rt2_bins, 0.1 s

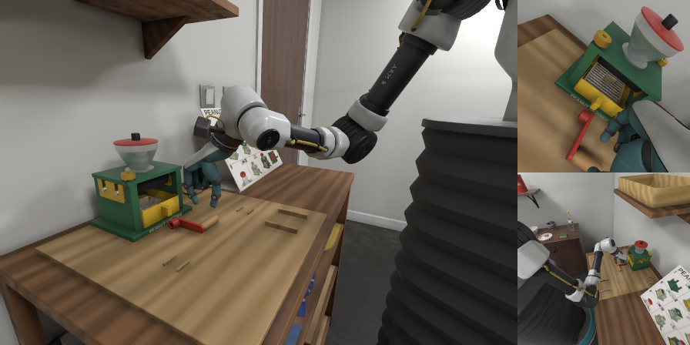R 392 -438 82, -3 6 -100, 49 -87 -7, 20, tips 15 22 124, 15 71 125, 6 44 74, -10 40 66, -21 39 60. Base. Camera 572 45 303, -53 -79 -29, -83 55 2

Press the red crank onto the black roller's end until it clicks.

0 128 128 125 128 128 128 200 128 128 128 128 128 128 128 128 128 128 128 128 128 128 128 128 128 128
